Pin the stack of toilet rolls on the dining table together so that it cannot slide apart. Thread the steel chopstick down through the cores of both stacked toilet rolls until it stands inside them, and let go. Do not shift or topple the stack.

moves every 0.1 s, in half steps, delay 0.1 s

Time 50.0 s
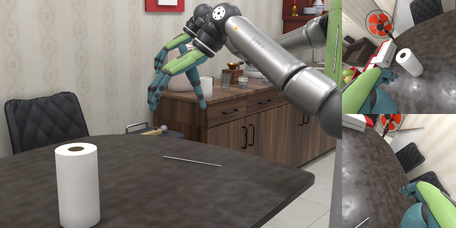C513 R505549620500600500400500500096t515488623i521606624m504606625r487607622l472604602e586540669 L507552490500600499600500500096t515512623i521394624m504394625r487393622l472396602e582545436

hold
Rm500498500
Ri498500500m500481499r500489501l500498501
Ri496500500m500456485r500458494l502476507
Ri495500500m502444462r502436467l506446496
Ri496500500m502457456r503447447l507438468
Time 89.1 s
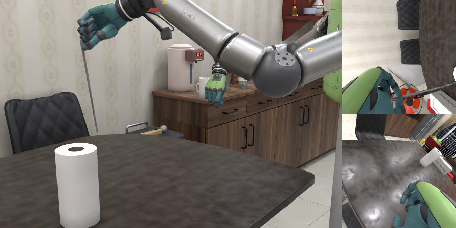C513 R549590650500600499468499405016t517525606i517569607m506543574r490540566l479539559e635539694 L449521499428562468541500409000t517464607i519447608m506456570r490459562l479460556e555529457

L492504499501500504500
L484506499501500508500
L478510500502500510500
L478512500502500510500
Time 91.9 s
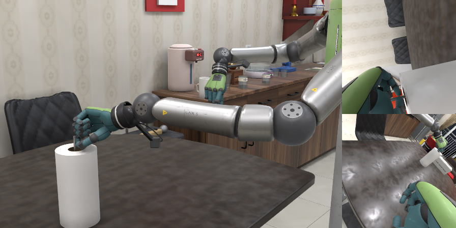C513 R549590650500600499468499405016t517525606i517569607m506543574r490540566l479539559e635539694 L441581499420551469540508409000t517464607i519447608m506456570r490459562l479460556e566556461

hold
hold
Lt501499499i500501499
Lt500500499i500500501
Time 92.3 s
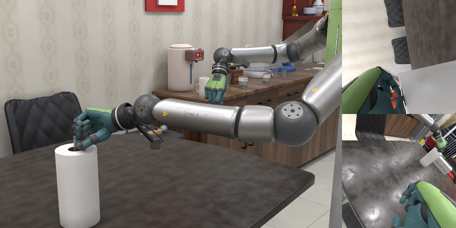C513 R549590650500600499468499405016t517525606i517569607m506543574r490540566l479539559e635539694 L441581499420551469540508409000t517464607i519447608m506456570r490459562l479460556e566556461

Lt500501500i500499500
Lt500502500i500498500
Lt500504500i499494499m500500501r500500501l500500501
Lt500509500i499489500m500500502r500500502l500500502
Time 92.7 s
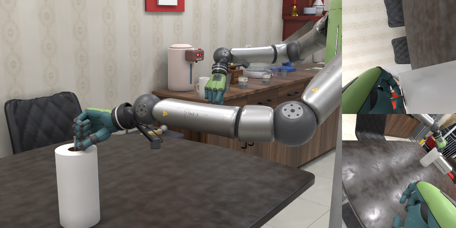C513 R549590650500600499468499405016t517525606i517569607m506543574r490540566l479539559e635539694 L441581499420551469540508409000t517465606i519446608m506456570r490459562l479460556e566556461

Lt499509500i498487500
Lt500506500m500500502r500500502l500500502
Lm500500502r500500502
Lm500500502
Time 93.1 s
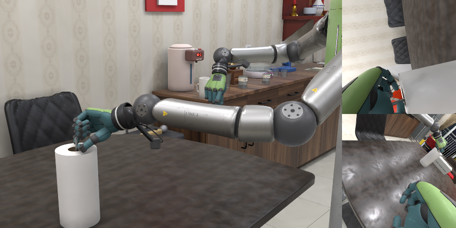C513 R549590650500600499468499405016t517525606i517569607m506543574r490540566l479539559e635539694 L441581499420551469540508409014t517474606i517433608m506456572r490459564l478460558e566556461

L500492500m500500502l501500501
L500474500r500501501
L506456499
L514442498
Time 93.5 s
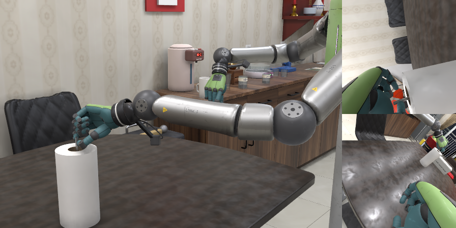C513 R549590650500600499468499405016t517525606i517569607m506543574r490540566l479539559e635539694 L441577499420551469540508409015t517474606i517432608m506457574r490460566l479460559e566556461

L524434496
L533430492
L543436491
L551444487
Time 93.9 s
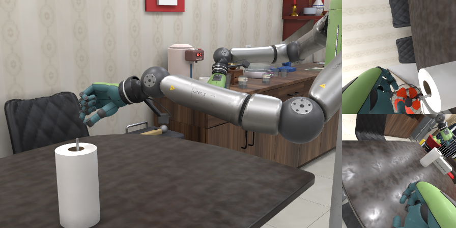C513 R549590650500600499468499405016t517525606i517569607m506543574r490540566l479539559e635539694 L448563498420551469540508409015t517474606i517432608m506457574r490460566l479460559e568553455

L549456488
L543468491
L528480495
L512492498
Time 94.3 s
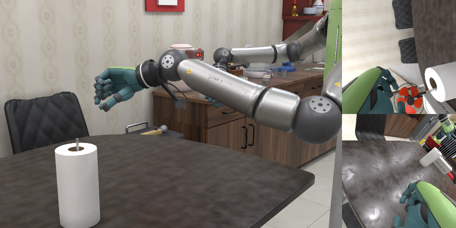C513 R549590650500600499468499405016t517525606i517569607m506543574r490540566l479539559e635539694 L458554496420551469540508409015t517474606i517432608m506457574r490460566l479460559e573551447

hold
L500500500
hold
hold
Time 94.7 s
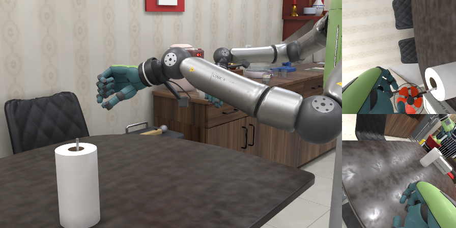C513 R549590650500600499468499405016t517525606i517569607m506543574r490540566l479539559e635539694 L458554496420551469540508409015t517474606i517432608m506457574r490460566l479460559e574550446

hold
hold
hold
hold
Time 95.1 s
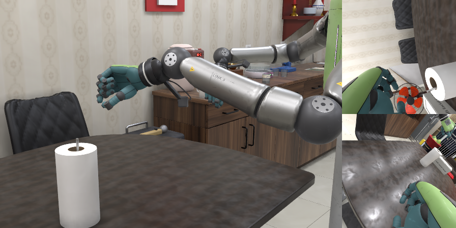C513 R549590650500600499468499405016t517525606i517569607m506543574r490540566l479539559e635539694 L458554496420551469540508409015t517474606i517432608m506457574r490460566l479460559e574550446

done
